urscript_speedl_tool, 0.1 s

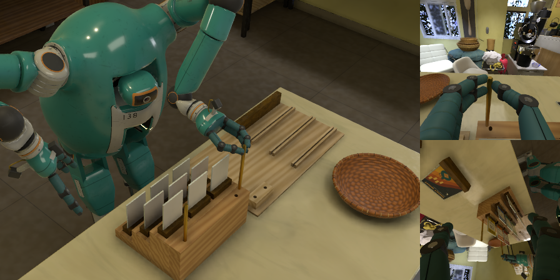R -271 931 930, 46 88 14, -31 1 95, 126, tips 0 -75 146, 12 74 147, -12 74 147. L 134 974 1139, 74 23 -63, -65 1 -76, 5, tips 0 11 146, 12 -11 147, -12 -11 147. Base. Camera 2025, 3 64 77, 100 -5 0

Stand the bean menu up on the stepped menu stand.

speedl(in_tool([0.000, 0.000, 0.000, 0.00, 0.00, 0.00]), a=5) # right
rq_move(0) # right
set_thumb([0.000, 0.000, 0.000]) # right
set_index([0.000, 0.000, 0.000]) # right
set_middle([0.000, 0.000, 0.000]) # right
speedl(in_tool([-0.028, 0.015, 0.010, 0.00, 0.00, 0.00]), a=5) # left
rq_move(255) # left
set_thumb([0.000, 0.000, 0.000]) # left
set_index([0.000, 0.000, 0.000]) # left
set_middle([0.000, 0.000, 0.000]) # left
set_base([0.000, 0.000, 0.00])
